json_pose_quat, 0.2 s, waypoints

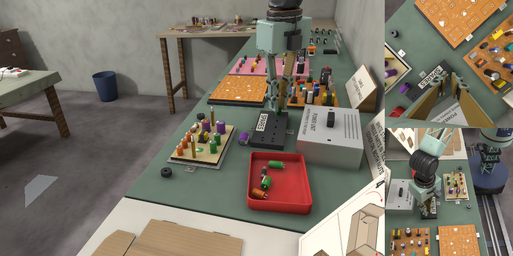R 807 -629 57, 0 0 -100, 62 -78 0, 16. Camera -7 -659 417, 82 32 -48, 32 -94 -9
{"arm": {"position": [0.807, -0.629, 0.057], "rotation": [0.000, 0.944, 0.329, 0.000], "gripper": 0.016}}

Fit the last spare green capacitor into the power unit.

{"arm": {"position": [0.807, -0.628, 0.066], "rotation": [-0.003, 0.944, 0.329, -0.001], "gripper": 0.008}}
